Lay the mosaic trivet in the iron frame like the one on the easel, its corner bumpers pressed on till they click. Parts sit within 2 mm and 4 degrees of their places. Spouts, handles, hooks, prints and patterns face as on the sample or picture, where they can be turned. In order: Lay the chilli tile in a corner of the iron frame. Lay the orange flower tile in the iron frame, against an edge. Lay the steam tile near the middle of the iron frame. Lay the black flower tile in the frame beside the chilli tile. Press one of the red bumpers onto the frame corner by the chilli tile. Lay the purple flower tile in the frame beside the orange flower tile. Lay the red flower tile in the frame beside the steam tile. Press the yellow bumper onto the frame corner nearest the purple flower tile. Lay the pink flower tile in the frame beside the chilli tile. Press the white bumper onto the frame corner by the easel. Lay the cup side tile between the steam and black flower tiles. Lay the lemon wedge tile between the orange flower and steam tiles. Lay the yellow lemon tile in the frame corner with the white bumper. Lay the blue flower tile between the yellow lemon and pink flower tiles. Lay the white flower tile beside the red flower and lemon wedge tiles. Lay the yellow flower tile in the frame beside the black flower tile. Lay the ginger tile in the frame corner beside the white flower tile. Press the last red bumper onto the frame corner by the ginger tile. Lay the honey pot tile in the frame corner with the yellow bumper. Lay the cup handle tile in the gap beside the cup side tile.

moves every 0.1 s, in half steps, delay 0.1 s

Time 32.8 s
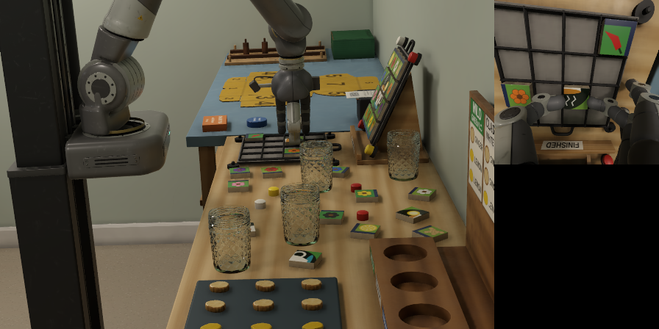C517 R522635732500600505504495600035t500469658i530595676m500528661r470595676e465498685

Rt500509496m500486494
Rt500503499m500495498
Rt500499500m500501500
Rt500498500m500502500
Rt500496500m500504500
Rt500494500i500508496m500507500r500508496
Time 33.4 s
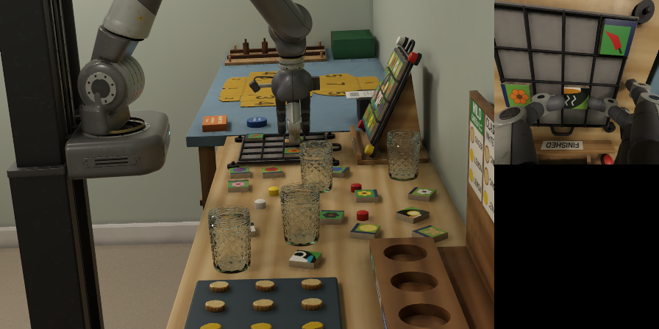C517 R522635732500600505504495600038t500467658i530595676m500529661r470595676e465499685

Ri500519490r500517491
Ri500520488r500522486
Rt500499500i500517488r500518487
Ri500512491r500512490
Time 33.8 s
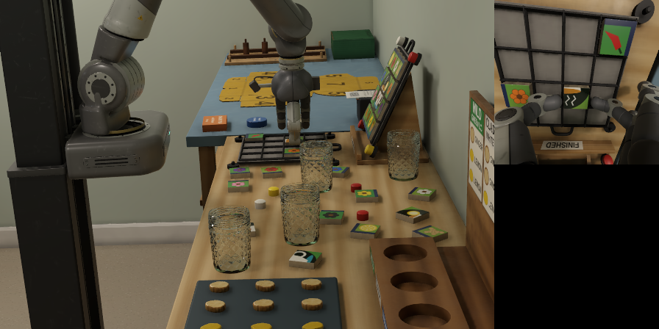C517 R522635732500600505504495600048t500463658i530616664m500535661r470616664e465499685

R500498500i500508494r500508494
R500490500i500504497m500500499
R500478500i500501499
R500460500
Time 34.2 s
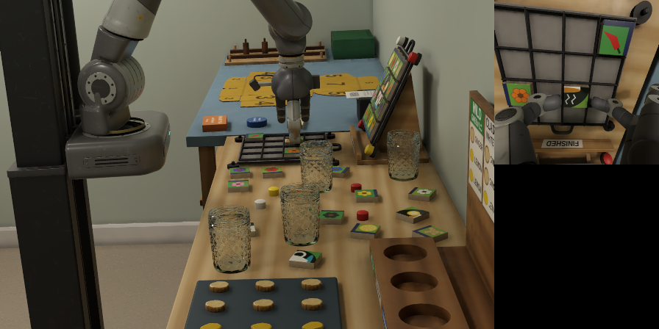C517 R522633732500600505504495600048t500463658i530624658m500535660r470624658e463498685

R500448500i500501499r500500499
R500454500r500501499
R499470498r500503497
R500486500
